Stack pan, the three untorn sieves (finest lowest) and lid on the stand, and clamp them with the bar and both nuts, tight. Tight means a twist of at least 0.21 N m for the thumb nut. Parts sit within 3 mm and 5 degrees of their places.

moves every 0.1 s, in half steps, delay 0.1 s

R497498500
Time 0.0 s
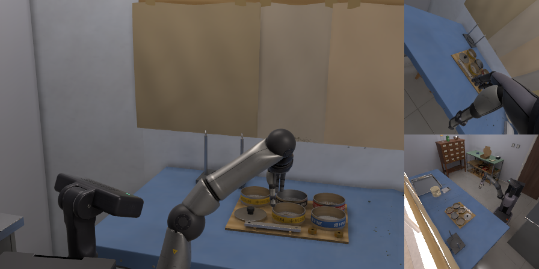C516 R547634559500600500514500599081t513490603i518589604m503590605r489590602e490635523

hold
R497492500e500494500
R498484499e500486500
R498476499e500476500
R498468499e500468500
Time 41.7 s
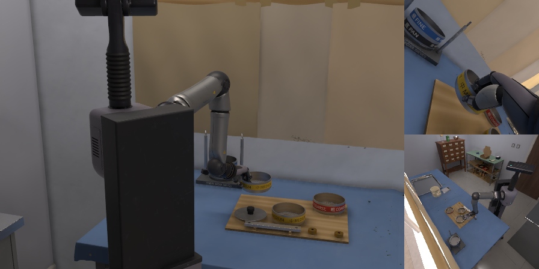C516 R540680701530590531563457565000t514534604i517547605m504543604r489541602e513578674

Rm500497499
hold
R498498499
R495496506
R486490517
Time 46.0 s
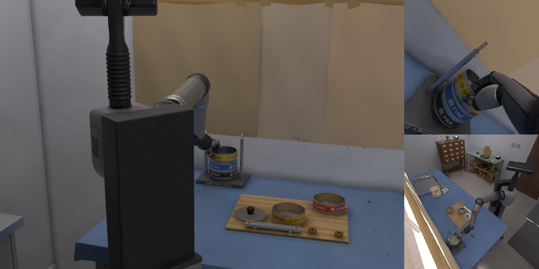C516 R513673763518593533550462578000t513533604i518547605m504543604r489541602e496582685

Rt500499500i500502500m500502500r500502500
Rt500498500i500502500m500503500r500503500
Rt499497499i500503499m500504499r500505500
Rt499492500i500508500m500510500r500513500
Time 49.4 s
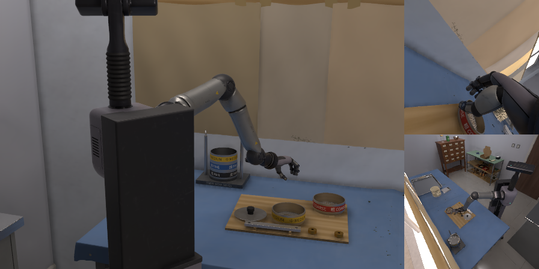C516 R587674704542588523577453542025t513521604i518558606m504558605r489558602e517580671

R599520419501518496500
R588526428501514496500
R559538450501508498500
R531548474
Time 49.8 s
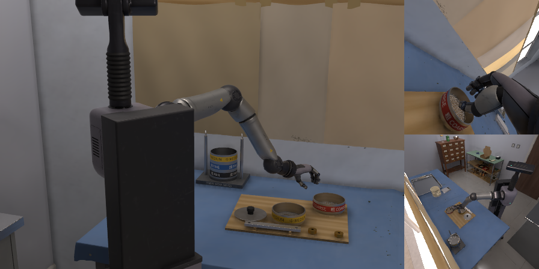C516 R603678691546587519580450534025t513521604i518558606m504558605r489558602e523589668

R509544489
R500530497
R497514500
hold
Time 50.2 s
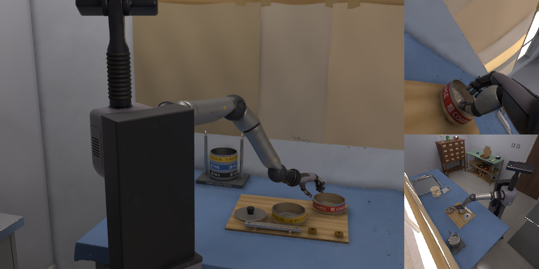C516 R606684689546587519580450533025t513521604i518558606m504558605r489558602e526597665

R497500500
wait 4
R497498500
hold
hold
R497512503
R497526503498502499500
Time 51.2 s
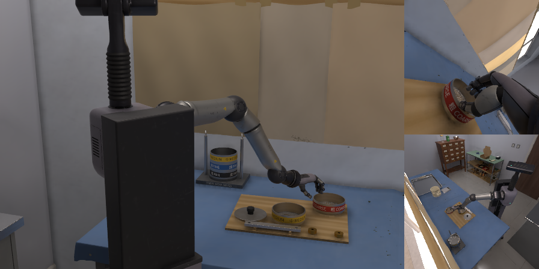C516 R606685689546587519580450533025t513521604i518558606m504558605r489558602e527598664

R497540503
R497544500t500504500i500495500m500496500r500495500
R497542500t500505500m500495500
R497534497t500501500i499498500m500499500
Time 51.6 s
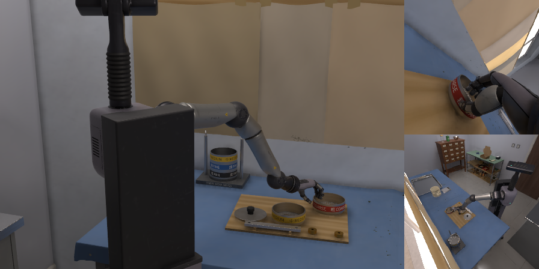C516 R606693690546587518581450532019t513523604i518555606m504555605r489555603e528604661

Rt500506499i499496499m500499500
R498508499t500501500i500499500m500499500
Rt500505499i500496499m500498499
Rt500501500i500497500m500497500r500496500
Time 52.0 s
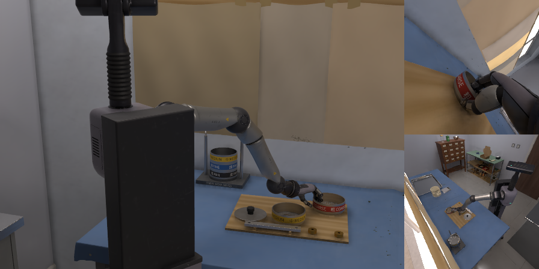C516 R606695689546587518580450532014t513527604i518552605m504554605r489554602e529607660

Rt500503500i500495500m500495500r500494500
Rt500502501i500501501r500494500
Rt500502501i500502500m500495500r500494500
Rt500503500m500495500r500494500
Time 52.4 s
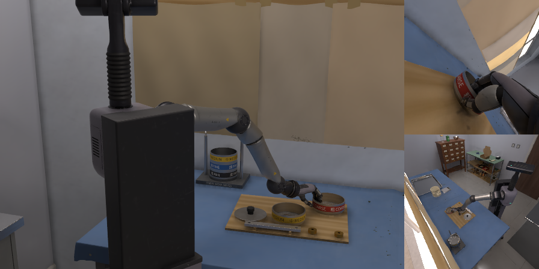C516 R606695689546587518581450532009t513529604i518551606m504549605r489548603e529607660

Rt500499500m500495500
Rm500495500
Rt500505498i500497499m500500499r501500499
Rt501514496i500492498m500499499
Rt502520492i500489496m500498497
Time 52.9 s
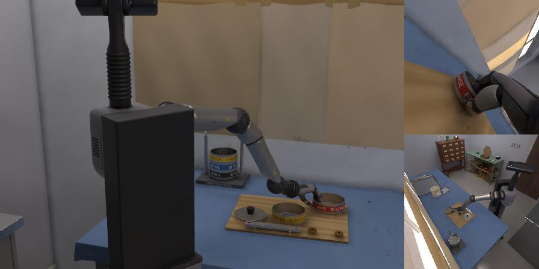C516 R606695689546587518580450532006t513529604i517552605m504543605r489543602e529607660

R497494500m500497498r500499500
R497480500i499491497m500496498r500496498
R497460500t501515494r501495498
R497438500r501495498
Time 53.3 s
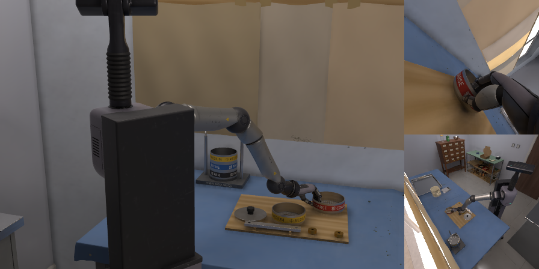C516 R606695689546587518581450532000t514534603i518549604m503544604r489544602e529606660

R497422500i500490497
R497426500r500498499
R498440499
R498464499
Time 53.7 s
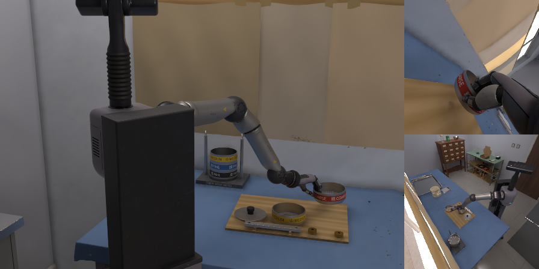C516 R606683690546587518581450532000t514534604i518548605m503543604r490542602e525595666

R498480499
hold
hold
hold
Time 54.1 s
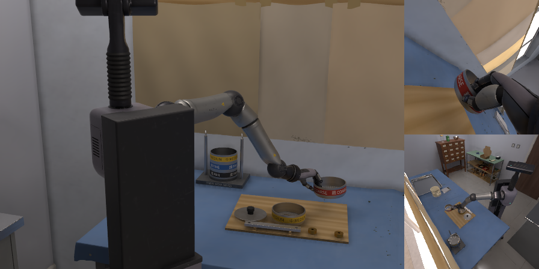C516 R606680689546587518581450532000t514534604i518548605m503543604r490543602e524593667

hold
R483494507500498500500
R467488517500496500500
R440482530500494500500e484464512
R418476543500492500500t500516493i499491496r500497499e476450516
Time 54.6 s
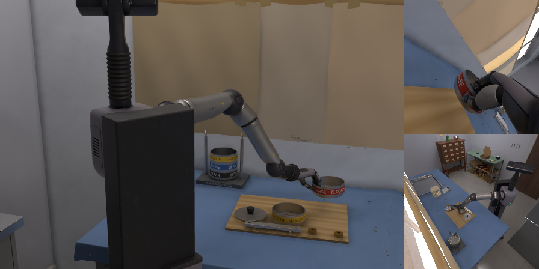C516 R604679690546587519580451533000t514534604i518548605m503543604r490543602e524592668

R399470553499490502500e469440518
R388468559499488502500
R381468561499486502500
R380468562499486502500
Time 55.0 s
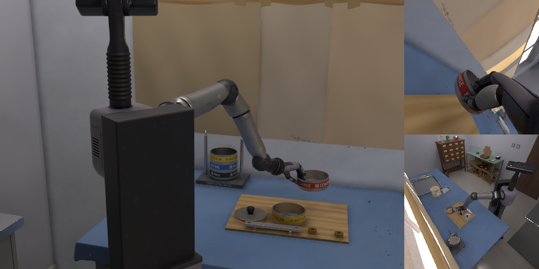C516 R587675700544587521579451538000t514534603i517548605m503543604r489542602e517581671

R380466562500486503500
R380466562500486503500
R380466562500486503500
R380466562499486502500e461460508
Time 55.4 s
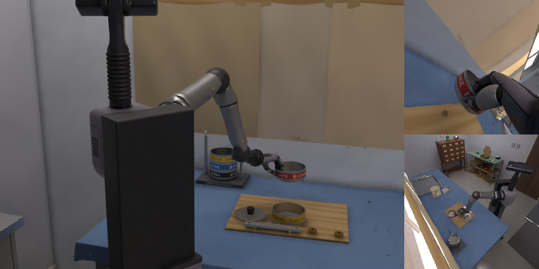C516 R569670709541588524576452543000t514534603i517548604m503543604r489542602e511574673

R380468562499486502500e462464507
R378468564499486502500e462470507
R380468565499486502500
R380468565499488502500
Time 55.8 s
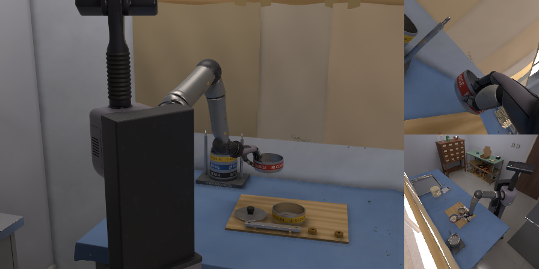C516 R549665720538589526573454550000t514534603i517548605m503543604r489542602e504567675

R381470567500486503500
R384472566500486503500
R390474569500486503500e464492511
R397478570499486502500t499516494
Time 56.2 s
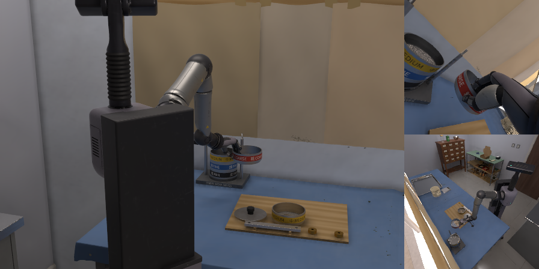C516 R527660733535589529569455556000t514534603i517548605m503543604r489542602e495563677

R410482573499486502500
R423486576500486503500
R444488583500486503500
R461490588502486501500
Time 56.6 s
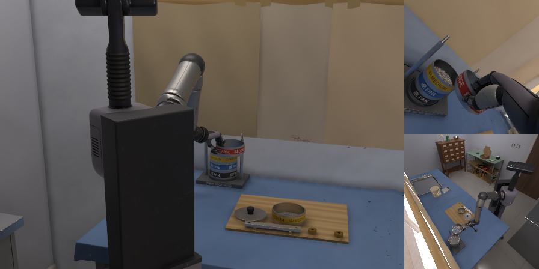C516 R513658746531590531566456562000t513534604i517548605m503543604r489542602e490565680

R483492593502488501500
R498496591502490501500
R506508569
R507520543
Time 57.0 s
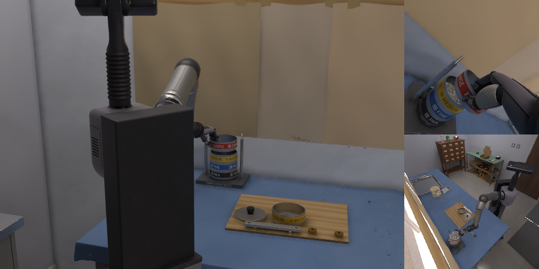C516 R510657761528590533562457566000t513534604i517548605m503543604r489542602e487571684

R506524518
R502520507
R500512500
hold
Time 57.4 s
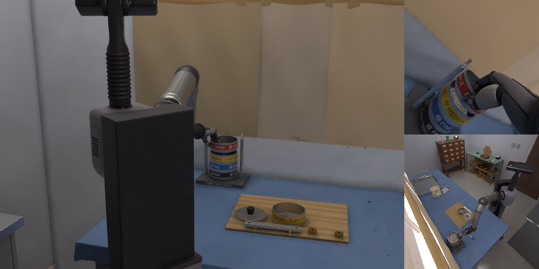C516 R511661766528590533561457566000t513534604i517548605m503543604r489542602e487575686

hold
hold
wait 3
R500496494
Rt498516493
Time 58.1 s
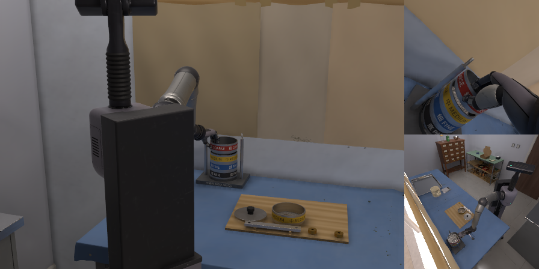C516 R511662766528590533561457566000t513534604i517548605m503543604r489542602e487576686

hold
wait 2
R498504499497500500500
R497510500
R497514500497500500500
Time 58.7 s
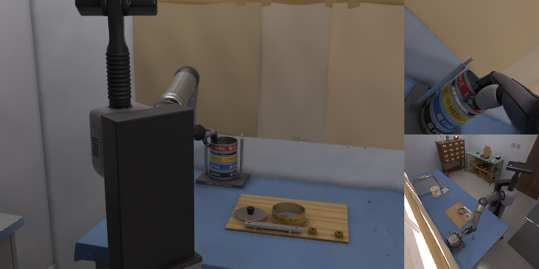C516 R511662765527590533562457566000t513534604i517548605m503543604r489542602e487576686

R498514499t499512495i500493498m500498499
R500510497t500504498i500498499m500499499r500499500
Rt500499500i500501500m500501500r500501500
Rt500498500i500502500m500502500r500502500
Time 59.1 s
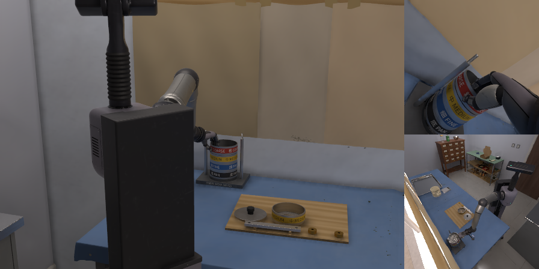C516 R511665765527591532562458567000t513534604i517549605m503544604r489543602e486578686

Rt500497500i500503500m500503500r500504500
Rt500496500i500504500m500504500r500505500
Rt500490500i500509500m500511500r500509500
Ri500506500m500510500r501508500
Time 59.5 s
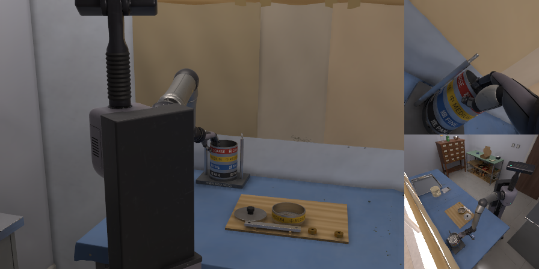C516 R511665765527591532562458567007t513530604i517552605m503547604r489546602e486578687

R498498499i501502500m500507501r500509500
hold
Rr500503500
hold
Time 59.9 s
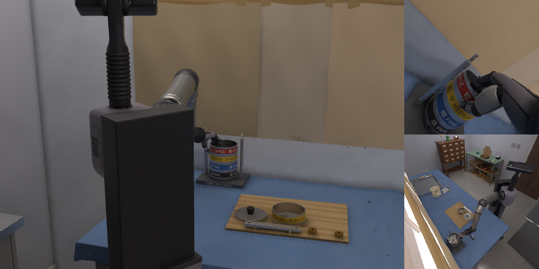C516 R511665765527591532562458567023t513522604i518557605m503557605r489557602e486578687

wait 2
R498482496i500501500m500501500r500501500
R498466493t500499500
R500444484497500500500
R506438468496500499500t500498500i500502500m500502500r500502500e519442472
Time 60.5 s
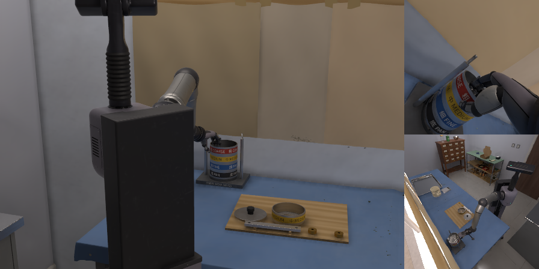C516 R511663765527591532561458567024t513521604i518557605m503557605r489558602e486576686

R518460439491500498500
R532492411485500495500t500497500i500503500m500503500r500503500
R541518392481502494500
R543528384480502496500t500496500i500503500m500503500r500503500
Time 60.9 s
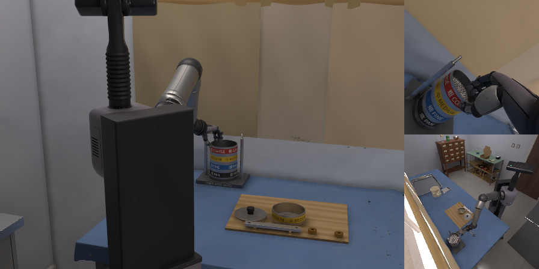C516 R513656757528592528561460569028t513519604i518560605m503560605r489560602e490567681

R544532379480502496500
R544532379480502496500t500497500i500503500m500503500r500503500
R544532379478502494500e526484480
R544532379478502494500t500497500i500503500m500503500r500503500
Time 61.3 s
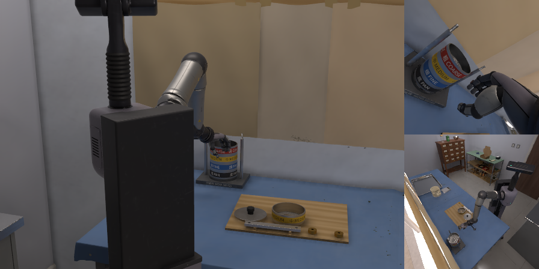C516 R521662737531593517560466572035t513516604i518563605m503563605r489563602e494562677

R544532379478500494500
R544532379478500494500t500497500i500503500m500503500r500503500
R544532379478500494500
R544532379478502494500
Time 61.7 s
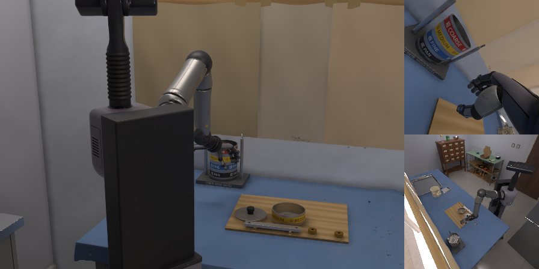C516 R528667717534594506559474576040t513513604i518566605m503566605r489566602e498561674

R543532381481502494500e528514495
R543532381481502494500e531520495
R543534381480502496500e531524498
R544534382480502496500e531530501
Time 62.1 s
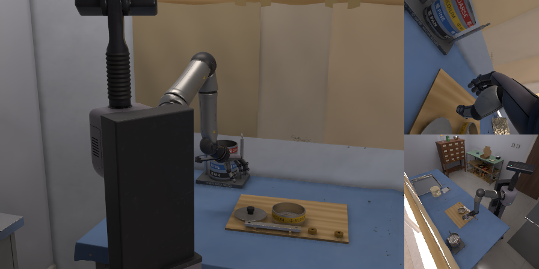C516 R536673697537593495559481578043t513512604i518567605m503567605r489568602e502562673

R539538394483500496500e536540502
R532544411488500495500
R520550440
R509552468
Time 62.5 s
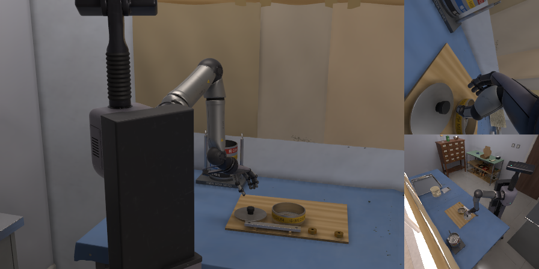C516 R543679679539591486559487580043t513512604i518567605m503567605r489568602e507568673

R502542489
R500528497
R498514499
hold
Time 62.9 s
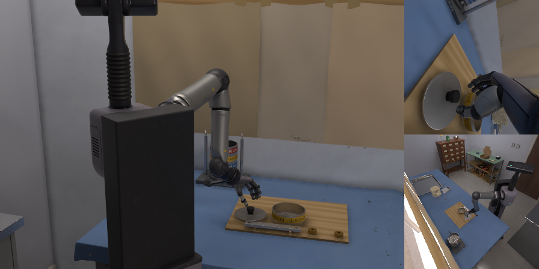C516 R544687675540591485559488580043t513512604i518567605m503567605r489568602e512576674

hold
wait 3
R499500502
hold
hold
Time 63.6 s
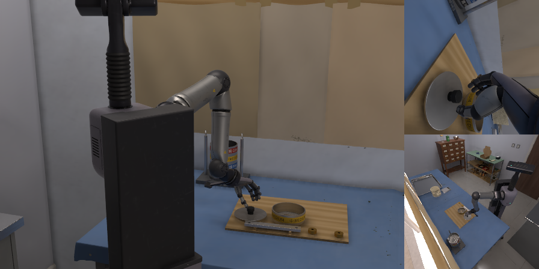C516 R544688675540591485559487580043t513512604i518567605m503567605r489568602e513577674

R497498500
hold
hold
R497508500
R497518500
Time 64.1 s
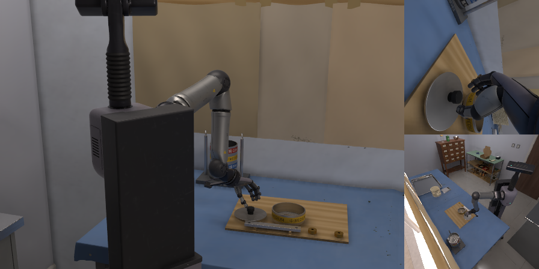C516 R544688675540591485559487580043t513512604i518567605m503567605r489568602e513577673

R498528499
R498532499
R498530499
R498524499
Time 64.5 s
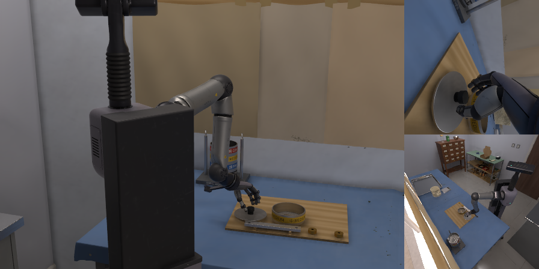C516 R544693675540590485559487580043t513512604i518567605m503567605r489568602e516582673

R497514500
hold
hold
R498500499t500505501i500496501m500496500r500496500
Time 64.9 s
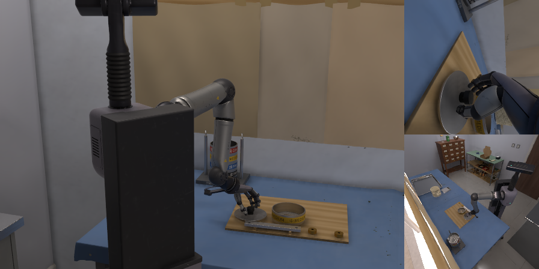C516 R544695675540590485559487580043t513512604i518567605m503567605r489568602e517584672

Rm500495500r500495500
Rt500505500i500495500m500495500r500495500
Rt500505500i500494500m500495500r500495500
Rt500505500i500494500m500495500r500495500
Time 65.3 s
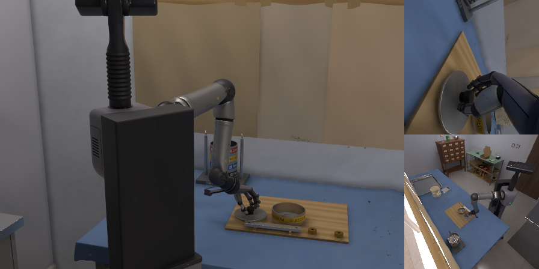C516 R544695675540591485559487580032t513517605i518562606m503561605r489562602e517585672

Rt500504500i500494500m500495500r500495500
Rt500505500i500494500m500495500r500495500
Rt500505500m500495500r500495500
Rt500505499i499497499m500499499r500494500
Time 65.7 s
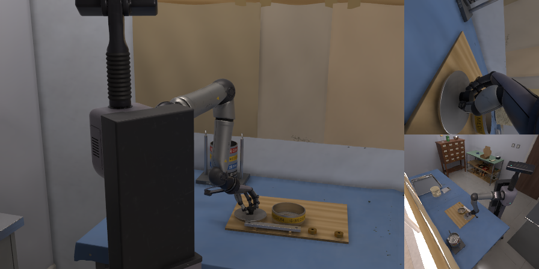C516 R544695675540591485559487580024t513521605i518556606m503557606r489556602e517585672

Rt501513496i499493497m501497498
Rt502520493i499489496m501495497
hold
R498496499t501519494i500488497m500493498r500499500
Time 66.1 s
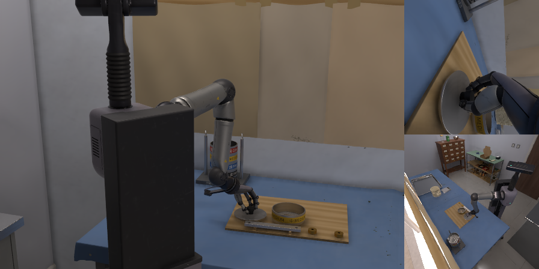C516 R544695675540591485559487580020t513524604i518556605m503557605r489551602e517585672

R498484499t500511497i500491498m500495499
R500468500
R499450502
R497438500e465440507
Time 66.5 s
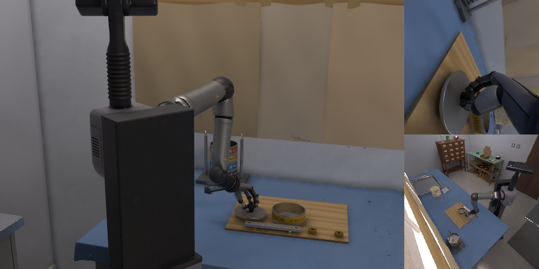C516 R544691675540591485559488580020t513524604i519555605m503557605r489551602e515581673

R497440500t500514496i499491497m500494498e469444502
R498452499t500516495i499490497m500493498
R498470499t501517494i499489496
Ri499491497m501492497
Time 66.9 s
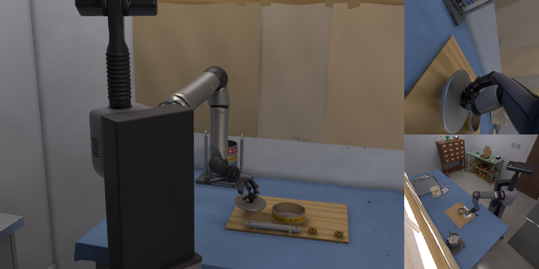C516 R544683675540591485559487580017t513525604i518553605m502557605r489551602e510573674

hold
hold
hold
R494490513498498499500
R488482529498496499500
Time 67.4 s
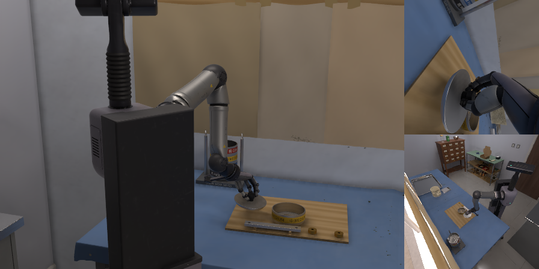C516 R544683675540591485559488580017t513525603i518553605m503557605r489551602e510572674

R480468554500490497500
R474458573498486496500
R468448592498484496500
R463442603497482495500e443448501
